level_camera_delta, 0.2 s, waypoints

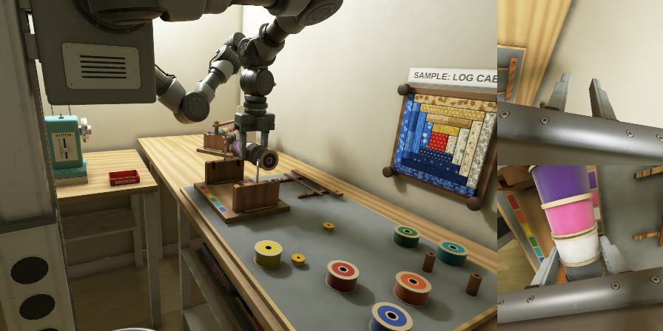R 24 249 890, 0 100 0, 89 0 46, 57. L 89 75 1260, 68 70 21, 51 -66 56, 30. Base. Camera 1206, 1 31 95, 100 -4 0

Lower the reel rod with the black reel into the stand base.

R500498500507499503491 L499501499500500499500 B500500500
